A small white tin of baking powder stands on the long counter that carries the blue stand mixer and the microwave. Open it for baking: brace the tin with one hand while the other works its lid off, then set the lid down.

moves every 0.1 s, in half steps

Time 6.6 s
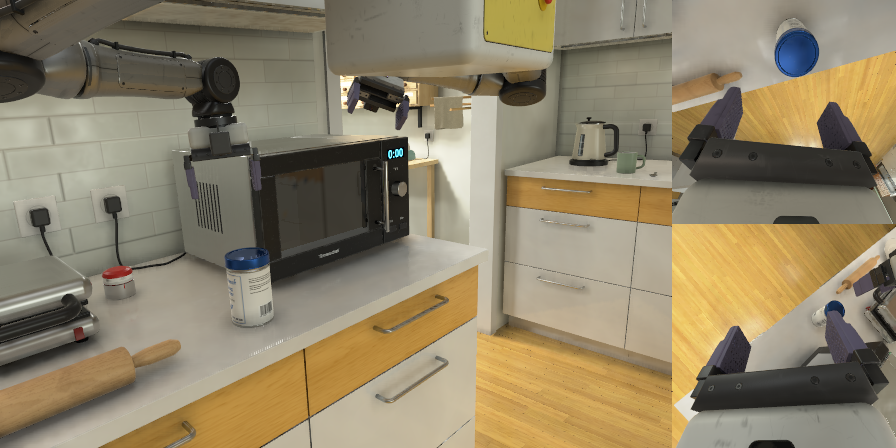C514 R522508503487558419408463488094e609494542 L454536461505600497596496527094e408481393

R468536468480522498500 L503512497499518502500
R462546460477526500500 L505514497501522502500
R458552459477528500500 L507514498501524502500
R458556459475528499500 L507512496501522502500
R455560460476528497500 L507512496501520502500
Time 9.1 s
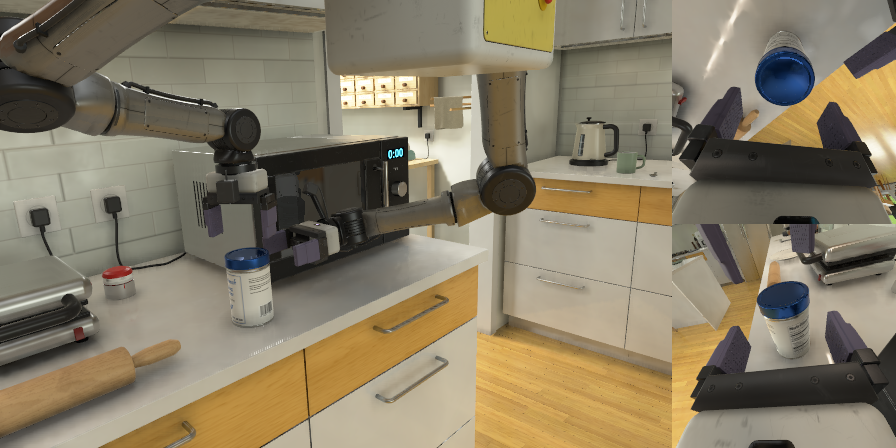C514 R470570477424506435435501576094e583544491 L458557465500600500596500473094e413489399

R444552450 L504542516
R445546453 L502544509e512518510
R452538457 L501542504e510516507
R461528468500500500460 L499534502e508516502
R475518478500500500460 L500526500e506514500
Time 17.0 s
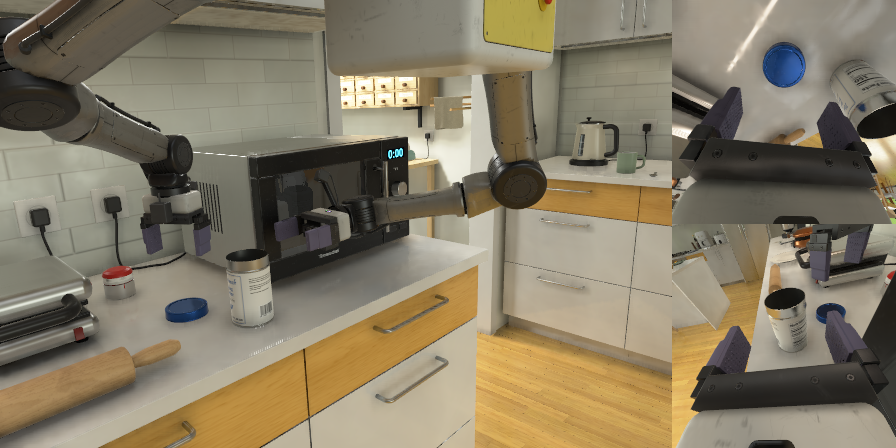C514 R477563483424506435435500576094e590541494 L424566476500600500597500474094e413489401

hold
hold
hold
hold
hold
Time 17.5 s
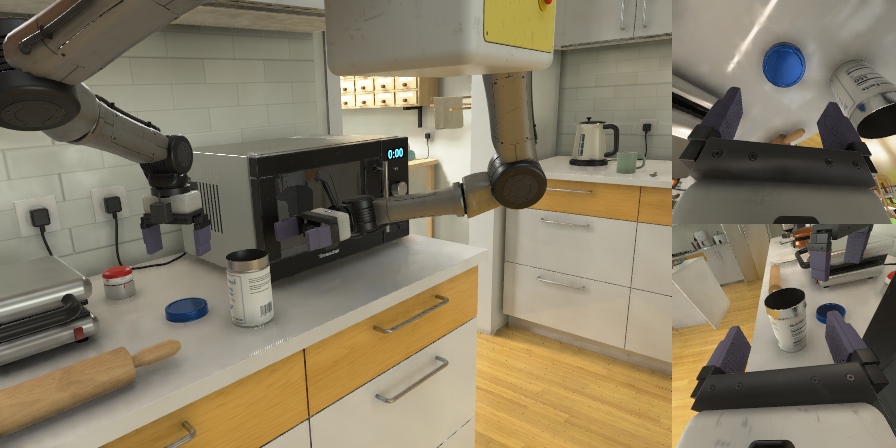C514 R477563483424506435435500576094e590541494 L424566476500600500597500474094e413489401

hold
hold
hold
hold
hold
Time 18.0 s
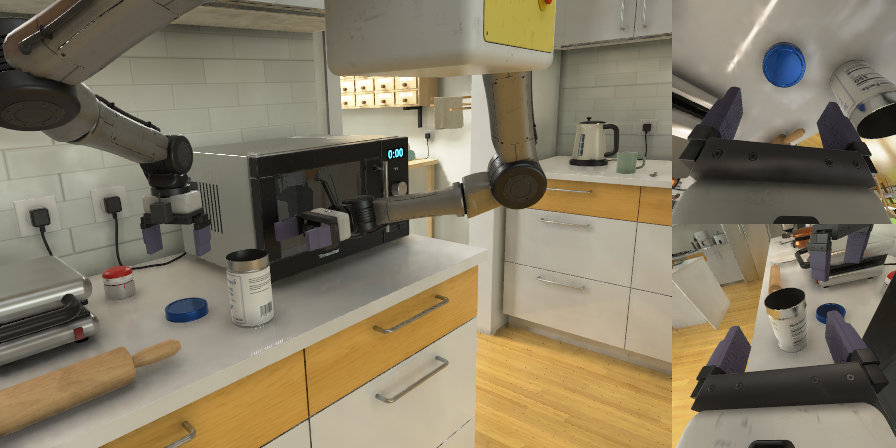C514 R477563483424506435435500576094e590541494 L424566476500600500597500474094e413489401

done
